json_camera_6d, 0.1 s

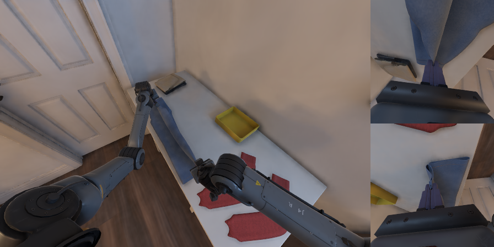R 63 203 583, -10 17 98, -87 46 -17, 5. L -216 -152 869, 4 18 98, -87 49 -5, 4. Base. Head 40 52. Camera 676, 0 -62 -79
{"right": {"position": [0.063, 0.203, 0.583], "rotation": [0.477, 0.873, -0.106, -0.873, 0.457, -0.169], "gripper": 0.005}, "left": {"position": [-0.216, -0.152, 0.869], "rotation": [0.494, 0.852, -0.175, -0.868, 0.493, -0.050], "gripper": 0.004}, "base": [0.000, 0.000, 0.000], "head": [0.699, 0.907]}

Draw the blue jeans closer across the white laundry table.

{"right": {"position": [0.053, 0.212, 0.586], "rotation": [0.476, 0.874, -0.098, -0.877, 0.463, -0.129], "gripper": 0.001}, "left": {"position": [-0.223, -0.145, 0.875], "rotation": [0.496, 0.848, -0.187, -0.858, 0.511, 0.040], "gripper": 0.002}, "base": [0.000, 0.000, 0.000], "head": [0.697, 0.908]}
